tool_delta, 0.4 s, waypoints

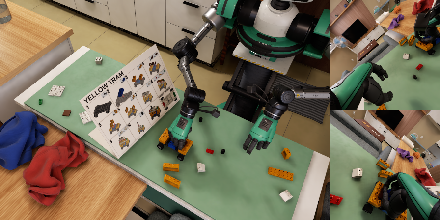R 71 954 578, 1 100 -1, -54 0 -84, 0, tips 17 41 105, 22 50 106, 6 43 70, -10 40 62, -21 40 56. L 325 872 531, -1 100 0, 58 0 82, 39, tips 15 -20 125, 24 -74 126, 6 -74 126, -10 -40 66, -21 -39 59. Base. Camera 1017, 0 78 62, 100 0 0

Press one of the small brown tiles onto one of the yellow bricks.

R499499502501500500501t501506497i499495497m500500497r500500497l500500498 L500500500500500500499t500499499i500500500m500500499r500500500l500500500 B500500500
